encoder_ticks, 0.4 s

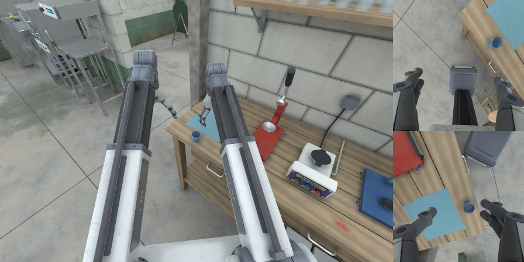R joints -3 106 178 0 -105 -114, 629 -140 207, 1 -1 -100, -45 89 -1, 82, tips 0 -50 146, 12 49 147, -12 49 147. L joints -7 113 175 0 -113 97, 597 106 271, 0 0 -100, 0 -100 0, 126, tips 0 75 145, 12 -74 147, -12 -74 147. Torso joints 656. Camera 42 -8 748, 69 -7 -72, -10 -100 0
2012,3255,178,2043,850,754,82,0,-50,146,12,49,147,-12,49,147,1971,3331,175,2045,766,3148,126,0,75,145,12,-74,147,-12,-74,147,656

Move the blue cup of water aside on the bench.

1952,3223,228,2052,877,727,82,0,-50,146,12,49,147,-12,49,147,1971,3331,175,2046,766,3148,126,0,75,145,12,-74,147,-12,-74,147,656
